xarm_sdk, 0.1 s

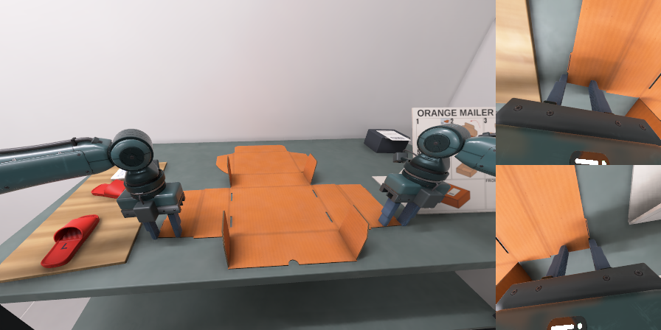R 453 -352 14, -2 7 -100, 8 -99 -7, 41. L 407 195 14, 0 -6 -100, 9 -99 6, 41. Base. Head 1 30. Camera 119 2 357, 87 2 -50, 2 -100 0
right.set_servo_cartesian([453.3, -352.1, 14.4, -175.7, 0.9, 4.9])
right.set_gripper_position(313)
left.set_servo_cartesian([407.1, 194.7, 14.0, 176.4, 0.4, 5.0])
left.set_gripper_position(319)
base.move(0.0, 0.0, 0.0)
head.move(1.1, 29.8)

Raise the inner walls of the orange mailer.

right.set_servo_cartesian([453.6, -350.1, 18.9, -175.3, 0.8, 5.0])
right.set_gripper_position(308)
left.set_servo_cartesian([408.0, 192.1, 17.5, 175.6, 0.3, 4.7])
left.set_gripper_position(308)
